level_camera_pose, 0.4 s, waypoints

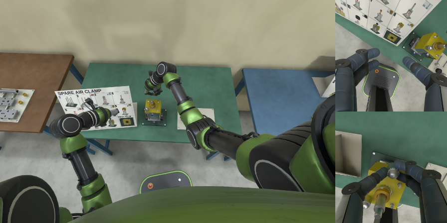R -86 794 523, -6 98 17, 95 1 32, 9, tips 0 -12 145, 12 13 146, -12 14 146. L -274 660 301, -6 92 40, 88 -14 46, 39, tips 0 29 146, 12 -27 146, -12 -28 146. Base. Camera 1001, 0 89 45, 100 0 0
R479699381494598517595501532009t500500500i500500500m500500500 L431665325494592540588486546039t500500500i500500500m500500500 B500500500

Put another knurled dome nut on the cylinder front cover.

R469698372504600502591495541000t500510496i500492497m500492497 L431665325494592540588486546040m500499500
